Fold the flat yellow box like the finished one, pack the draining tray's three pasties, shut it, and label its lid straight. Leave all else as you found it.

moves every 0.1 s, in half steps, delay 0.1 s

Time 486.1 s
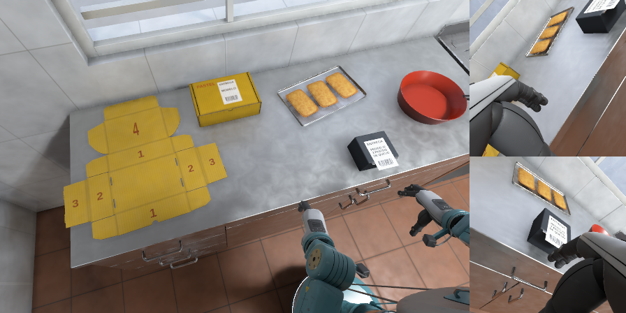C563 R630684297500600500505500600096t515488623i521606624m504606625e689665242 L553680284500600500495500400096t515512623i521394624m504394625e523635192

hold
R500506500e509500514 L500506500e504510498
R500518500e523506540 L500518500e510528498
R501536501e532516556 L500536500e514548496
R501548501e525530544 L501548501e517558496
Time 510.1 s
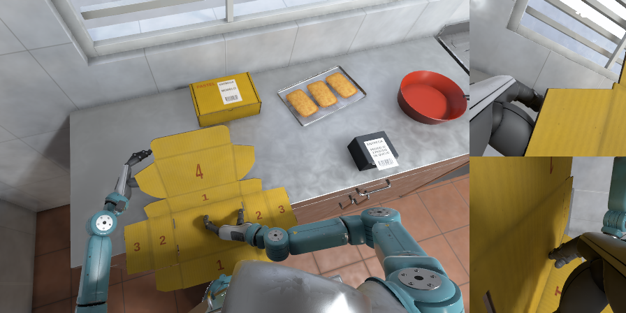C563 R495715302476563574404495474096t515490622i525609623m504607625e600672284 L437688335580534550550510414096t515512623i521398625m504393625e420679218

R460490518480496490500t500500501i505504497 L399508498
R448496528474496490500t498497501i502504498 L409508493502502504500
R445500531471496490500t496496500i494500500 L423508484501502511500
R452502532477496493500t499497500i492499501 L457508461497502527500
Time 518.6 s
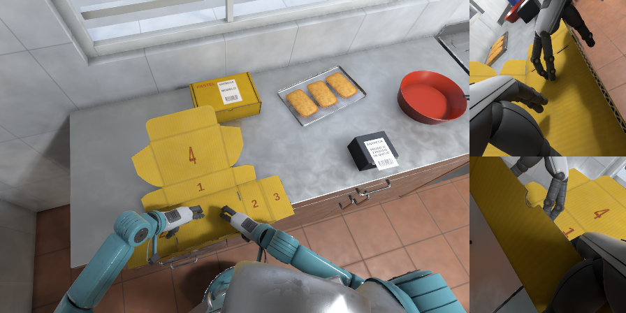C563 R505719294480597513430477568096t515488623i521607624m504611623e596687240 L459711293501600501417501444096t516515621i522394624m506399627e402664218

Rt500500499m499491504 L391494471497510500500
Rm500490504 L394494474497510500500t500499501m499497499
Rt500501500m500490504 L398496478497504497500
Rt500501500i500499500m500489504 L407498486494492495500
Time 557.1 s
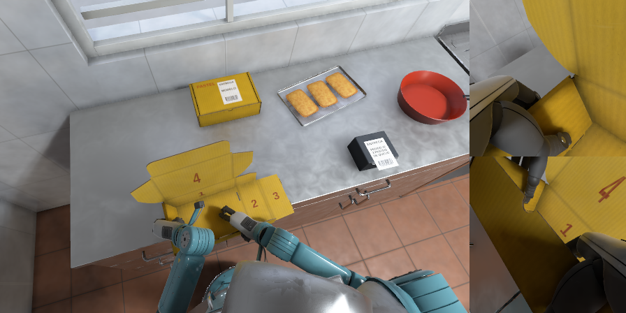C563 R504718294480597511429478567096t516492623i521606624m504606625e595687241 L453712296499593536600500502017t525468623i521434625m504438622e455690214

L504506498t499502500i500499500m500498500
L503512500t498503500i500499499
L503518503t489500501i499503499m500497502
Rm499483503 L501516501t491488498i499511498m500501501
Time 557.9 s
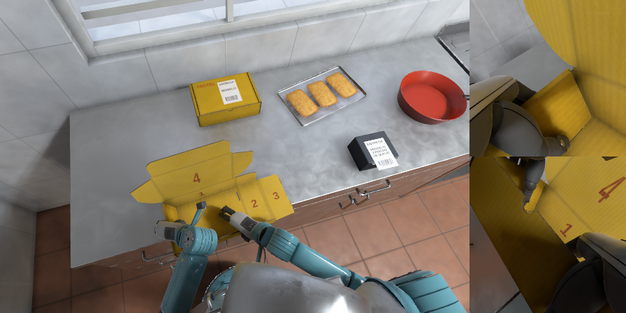C563 R504718294480597511429478567096t516492623i521606624m504606625e595687241 L454714295498594535600501504020t521469623i521432625m504436624e457690214

Lt501476490i500521493m500507498
L496504499
Rm499484502 L494502500t503479491i499520493m500506498
L493500499
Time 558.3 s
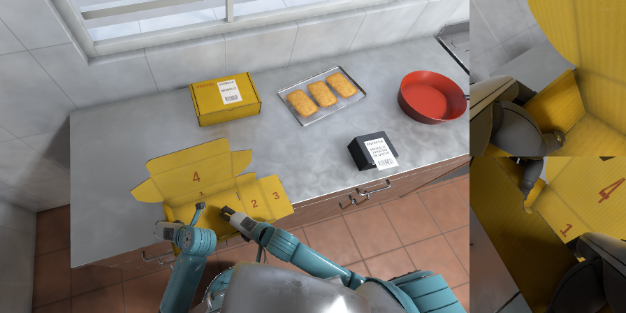C563 R504718294480597511429478567096t516492623i521606624m504606625e595687241 L453714295498594535600501503008t520461621i521436624m504440623e456690213

L493498499t504482493i499519494m500505499
L493496499t503487495i499514496m500502500
Lt503486495
L497496500t504481491i498514494
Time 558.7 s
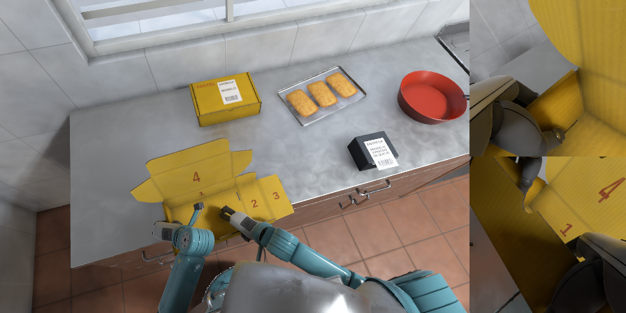C563 R504718294480597511429478567096t516492623i521606624m504606625e595687241 L452714294498594535600501503004t521460622i522440624m504444622e455690213

Lt504478489i498516493m500503499
L499496501500500500500t504478489
Lt504476489i500517494m500505499
hold
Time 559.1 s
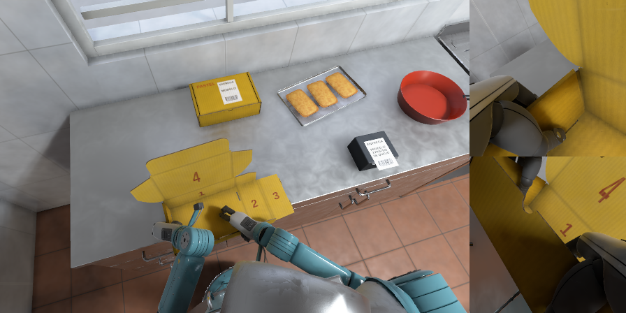C563 R504718294480597511429478567096t516492623i521606624m504606625e595687241 L452714294499594534600500503002t522460622i520441624m504445623e455690213

Lt505476489
L497498503t505474488i499519493m501505498
Lt505474487i499519492m501505498e492500503
hold
Rm498484503
hold
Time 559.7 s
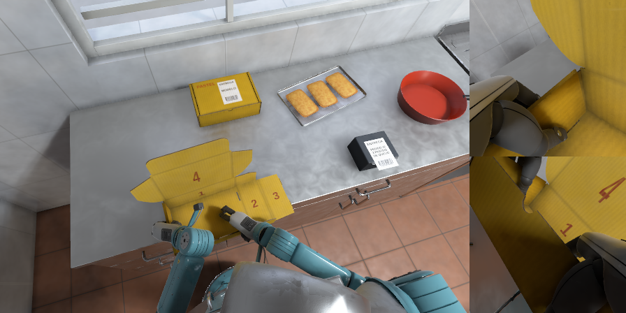C563 R504718294480597511430478568096t516492623i521606624m504606625e595687241 L452714294498594534600501503002t524460623i522442625m505446623e454690213

hold
Rm498484503
Lt505473486i497520491m500505497
hold
hold
Rm499484503
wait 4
Rt501500500 Lt506473486i498519492m500505498
hold
hold
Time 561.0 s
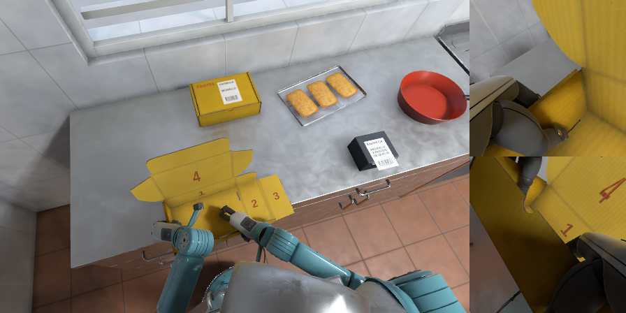C563 R504718294481597511429478568096t516492623i521606624m504607625e595687241 L452714294498594534600501503002t525461623i523442625m504446623e454690213

Li496520491
hold
hold
hold
Rt499500500m500483503
hold
hold
hold
hold
hold
hold
hold
Rm499483503
hold
hold
hold
hold
Rm499482503
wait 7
R507518498
R508508497
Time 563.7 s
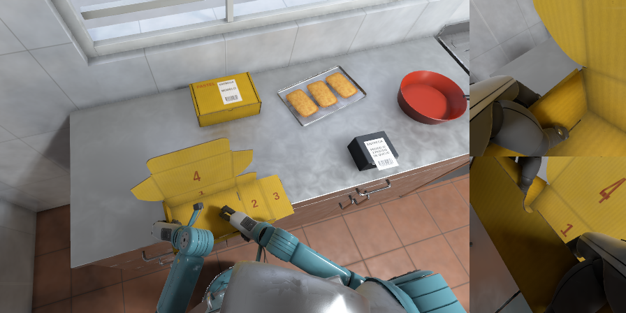C563 R504718294481598511430478568096t516492623i521606624m504607625e595687241 L452714294498594534600501503001t526461623i523442625m504447623e454690213

R505506494488504492500 L497498506500504500500
R504508490490508493500 L496498510500508500500
R504512487491508495500 L498498511500512500500
R504514487493508493500t500498501m500486501e493502493 L498498511501512499500
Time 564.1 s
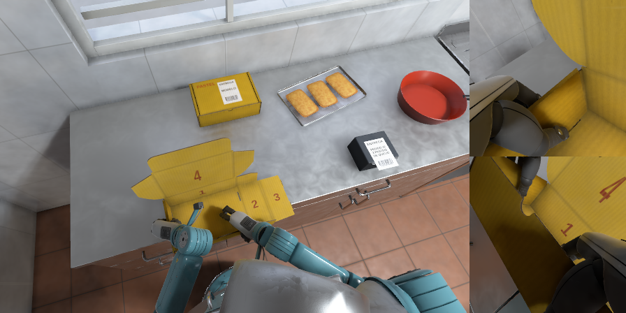C563 R504717293483598509431482570096t516492623i521606624m503603627e594688241 L452714296500594534600501499001t526461623i523442625m504447623e453690213

Rt500497501e494502497
R504516493t500497500m501487500
R503528494m501488501
R503538494t499499499m501488500
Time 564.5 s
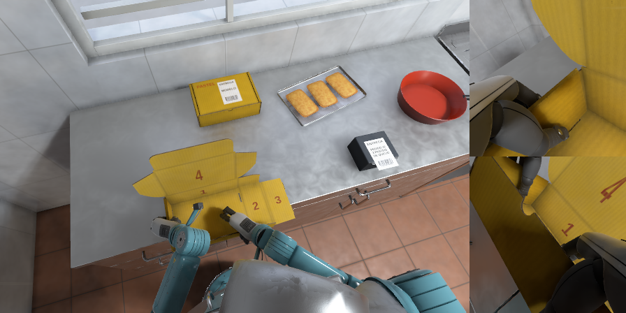C563 R504717293484598509433482572096t516489623i521606624m503604626e593688239 L451714297501594534600501494001t526461623i523442625m504447623e452690213

R504538493t499499500m501489501
R507536493t499499500m501490502
Rm501490503
R505532494488500492500m501491503
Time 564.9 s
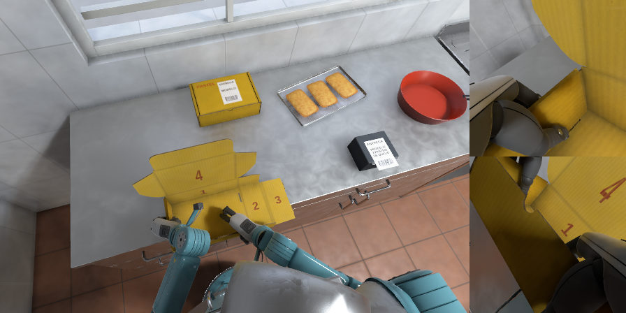C563 R504718293482598512434479572096t515487623i521606624m503604624e593688238 L452714297501594535600501494001t526461623i523442625m504447623e452690213

hold
Rm501491504
Lt503486494i498511496m500503499
Rt501500500m501492504 Lt500501500i500501500m500501500
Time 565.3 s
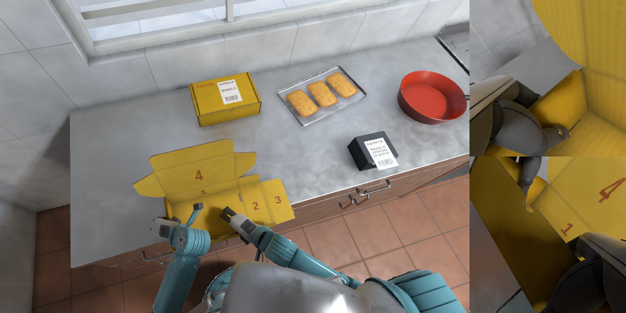C563 R504718293482598512434479572096t515487623i521606624m504605624e593688237 L452714297501594535600501494001t526461623i523442625m504447623e452690213

Li500499500m500499500
L499498501t500501500i500498500m500498500
Rm502492504 Lt500501500m500497500
Lt500502500i500498500m500497500
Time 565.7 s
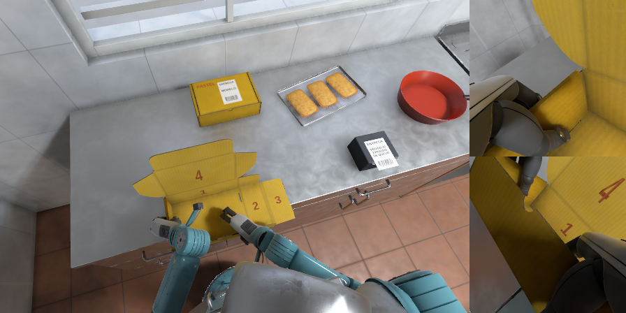C563 R504718293481597512434478572096t515487623i521606624m504605625e594688237 L452713297501594535600501494006t526464623i523439626m504445623e452690213

Rm502493503 Lt496510500i500492500m500490501
Rm501493503 Lt492511501i499492500m500490502
Rt500501500 Lt492508501i499495500m500491502
Rm501494503 Lt494503501i499499500
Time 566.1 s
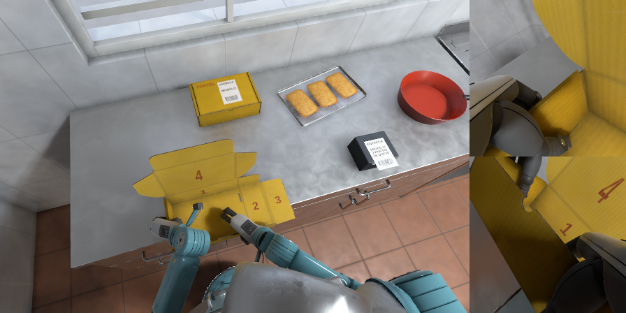C563 R505718293481597513435478572096t515487623i521606624m504605626e594688237 L452713297502594535600500494023t521472624i522432626m504436625e452690213

Lt496501500i499500500
Rm501494502 Lm500499500
L499482501496510502500t498504500i499496500m500495500
Rt499499500m501495502 L500444500492528503500t499510500i500490500m500490500
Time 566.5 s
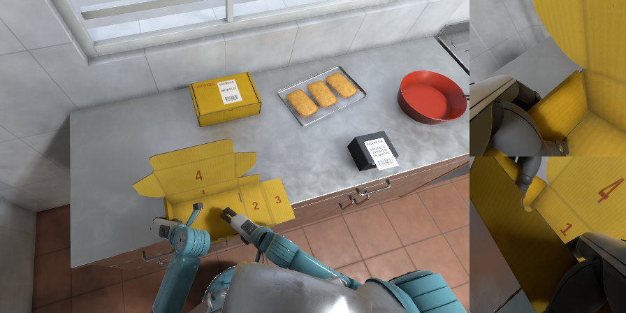C563 R505718293481597513435478572096t515488623i521606624m504605625e594688237 L452712296502594534600501492028t516475624i521431626m504432625e451690213

L501418496487546505500t500515500i500486500m500485500
Rt500500499 L500418492485558508500t500514500i500486500m500486500
L498438490483564509500
L497466494483564509500
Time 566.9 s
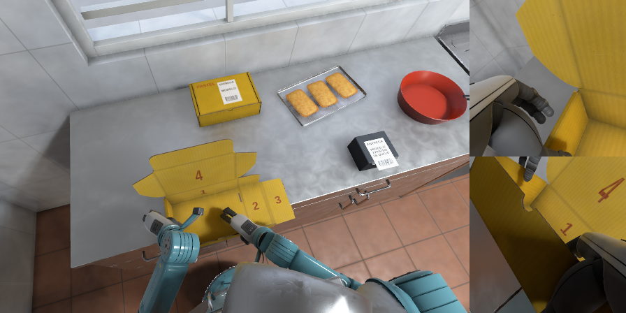C563 R505718292481597512434478572096t515488623i521606624m504606625e594688237 L452697294507597524592503460057t515489624i521417626m504417625e444688216

L497486497482564508500
Rt500501500m501495502 L497492500482564508500
Rt500503501 L499494499482564508500
Rt500504501 L500496500482564508500
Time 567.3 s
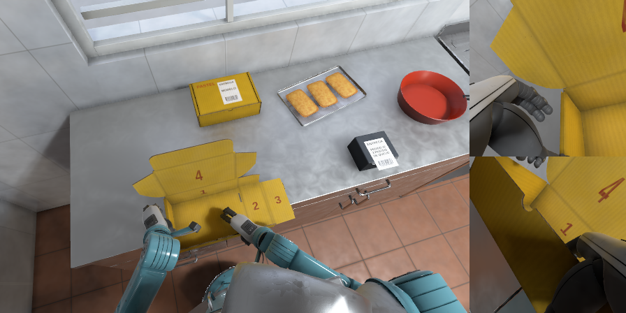C563 R505718292482597512434478572096t515489622i521606624m504606625e594688237 L452694293508599508564501423062t515491624i521415626m504415625e432685217

Rt501505502m501496503 L500498500483564506500
L499498499483564506500
L497502500487550505500
Rt500500499 L499512501494526503500
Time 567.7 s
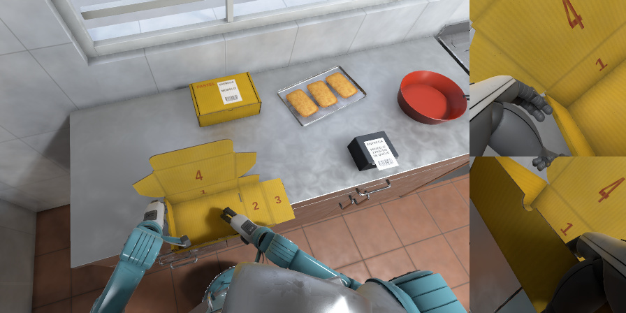C563 R505718292482598512434478572096t516493624i521606624m504606625e594688237 L452693291503600493524493403062t515491624i521415626m504415625e422680218

Rt500499499 L500520503
L497526503
R499518501488496489500 L496528502
R495492506489494488500 L494534500i500499500
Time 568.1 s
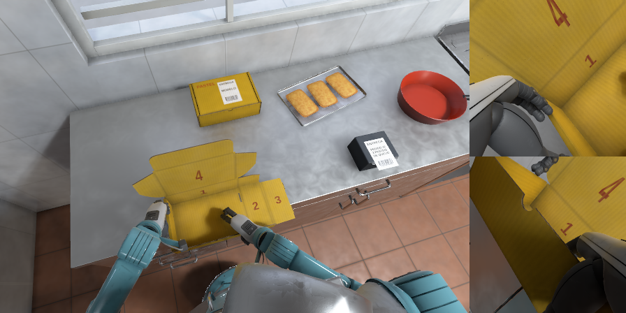C563 R505718292482598512434479572096t516493623i521606624m504607625e594688237 L452695291502600494517494402061t515491624i521416625m504415625e419678217

R495466512488488484500 L493538499
R501442514485484481500
R509428511485480478500m500502499 L497520494i500494501
R512426508486478479500t499497500m499504498 L501496496e498498526
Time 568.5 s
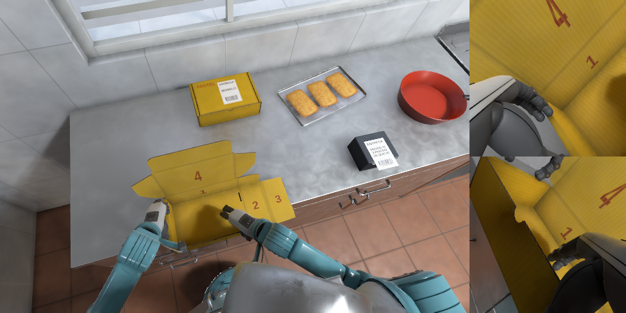C563 R506710294492600505427491568096t516493623i521606624m505602628e590689245 L452696292502600497517497401060t515492624i521419624m504415625e419678214

R513428512491478483500t499496500 L519484506492510500500t500505500i500489501m500496500e502498537
R518432516495476490500t499496500 L549486523504528501500t500510500i500485500m500490500e509500538
R524442524498474496500m500501499 L571502529510546501500t500513500m500488500
R530458538500470500500t500499500 L569526525508554500500t500509500i500494500m500491500
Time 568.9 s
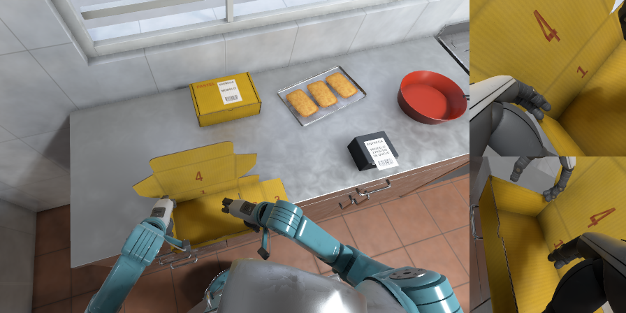C563 R509695296501600499416501554096t515488623i521606624m504606626e584687260 L458694295500600497504497400076t515498625i521404626m504408625e419678220

R539476546501466501500 L556546521506558500500i500499500
R555494547500466503500 L548562516504558498500i500501500
R566506544500468503500 L539570511501548499500
R571514540500470500500 L524576506500530497500
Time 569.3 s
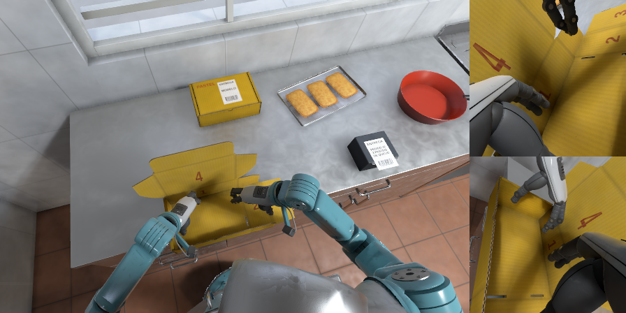C563 R519691305500600500406500533096t515488623i521606624m504606625e592683270 L470704299499600500464500407088t515505625i521402626m504402625e419678222

R568522535500468500500 L510568501501514499500
R559530530500468500500 L501548496
R551538522500466500500 L500530494500500500500
R542548516500464500500 L498530493
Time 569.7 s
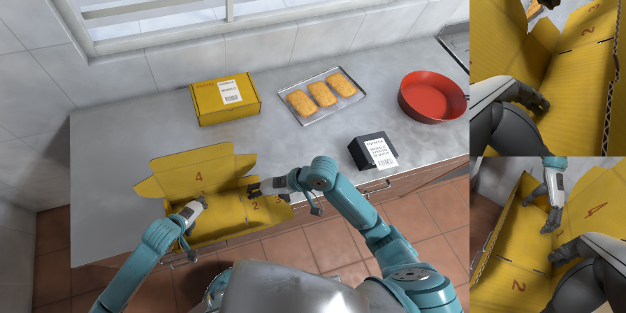C563 R532696312500600501401500510096t515488623i521606624m504606625e606677272 L472715299500600502455502411088t515505624i521402625m504402625e419678220

R529542513500472500500 L497534492
Lm501498501
hold
R497500500499500499500 Lt501498500m501497501
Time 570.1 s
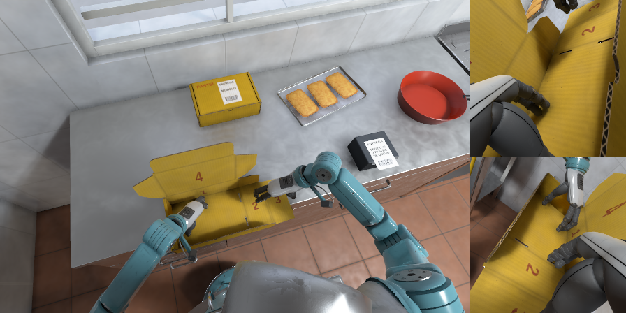C563 R537702314499600500400499495096t515488623i521606624m504606625e610674272 L472715300500600502455501411088t514506624i521402625m504403624e419678220

hold
Lm501497502
Lt502498501
Lm501497502
hold
R496502504 Lm501496502
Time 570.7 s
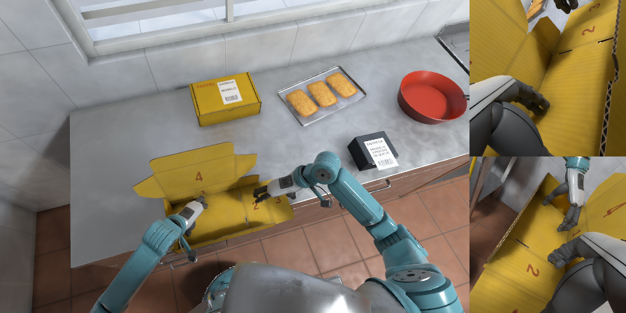C563 R537702314500600500400500495096t515488623i521606624m504606625e610674272 L472715299500600502455502411088t515505624i521402625m504403625e419678219

hold
hold
R500500503 Lt502498500
Lm500495501
R500504506
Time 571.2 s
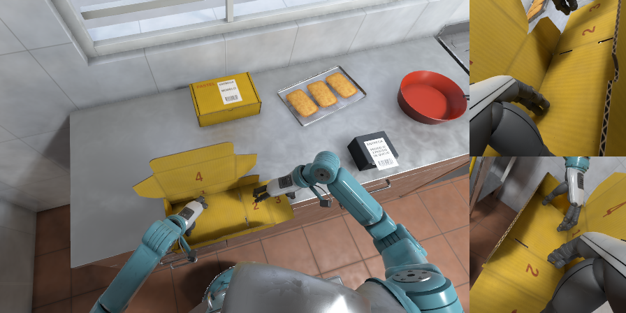C563 R537702314500600500400500495096t515488623i521606624m504606625e610675273 L472715299500600502455502411088t515505624i521402625m504403626e419678219

R501524517497502500500e490506496
R507542531494506500500e486508498 Lm500495501
R523536540489516501500 Lt502498501
R539520543486526501500
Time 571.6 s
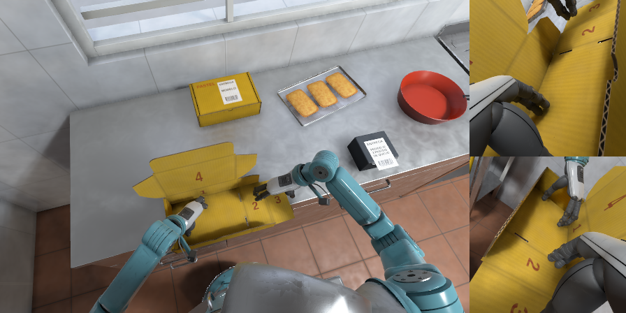C563 R537707317500600498400500496096t515488623i521606624m504606625e608675272 L472715299500600502455502411088t515505624i521402625m504402625e419678219

R548508546485532502500 Lm500495501
R546506547485532502500
R528506558486526501500 Lm500494501
R508508569492518500500
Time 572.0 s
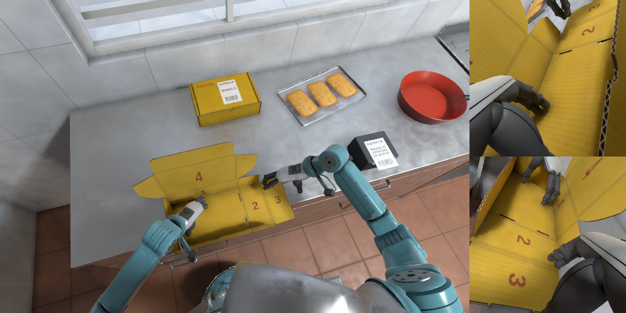C563 R546709325497599487401499517096t515488623i521606624m504606625e610674273 L472715299500600502455502411088t515505624i521402625m504402625e419678219

R480510579496510499500
R459510578
R438506544 Lm501494500
R428504499
